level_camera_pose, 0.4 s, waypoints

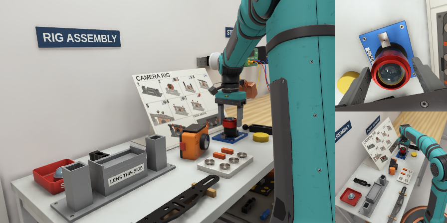R 231 259 957, 0 100 0, -68 0 74, 70. Camera 323, -1 21 98, 100 5 0
R558565489500600500432500574070

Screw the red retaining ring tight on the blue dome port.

R558565489500600500401500483070
